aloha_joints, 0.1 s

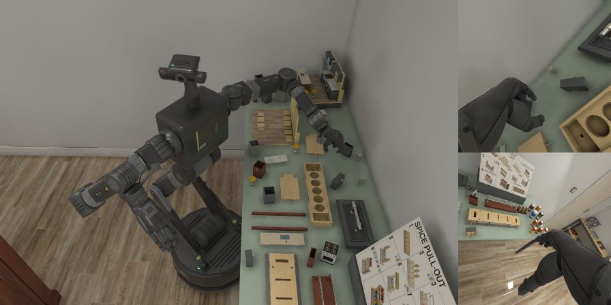R joints -44 88 91 107 92 -98 15, 335 -478 1222, 0 0 -100, 100 0 0, 96, tips 15 -12 123, 21 106 124, 4 106 125, -13 107 122, -28 104 102. L joints 78 76 -86 108 47 -75 67, 461 458 947, -8 13 -99, -86 -51 0, 22, tips 15 -21 125, 15 -73 125, 6 -44 74, -10 -40 66, -21 -39 60. Torso joints 321. Base. Camera 895 -769 2124, -49 53 -69, 76 65 -3
[1.367, 1.322, -1.494, 1.878, 0.820, -1.303, 1.169, 0.23, 0.015, -0.021, 0.125, 0.015, -0.073, 0.125, 0.006, -0.044, 0.074, -0.010, -0.040, 0.066, -0.021, -0.039, 0.060, -0.775, 1.530, 1.586, 1.872, 1.610, -1.706, 0.265, 1.00, 0.015, -0.012, 0.123, 0.021, 0.106, 0.124, 0.004, 0.106, 0.125, -0.013, 0.107, 0.122, -0.028, 0.104, 0.102, 0.321, 0.000, 0.000, 0.000]

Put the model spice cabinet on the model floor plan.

[1.410, 1.240, -1.538, 1.677, 0.819, -1.452, 1.271, 0.23, 0.015, -0.021, 0.125, 0.016, -0.073, 0.126, 0.007, -0.044, 0.075, -0.010, -0.040, 0.066, -0.021, -0.040, 0.060, -0.775, 1.531, 1.586, 1.871, 1.610, -1.706, 0.264, 1.00, 0.015, -0.012, 0.123, 0.021, 0.106, 0.124, 0.004, 0.106, 0.125, -0.013, 0.107, 0.122, -0.028, 0.104, 0.102, 0.321, 0.000, 0.000, 0.000]
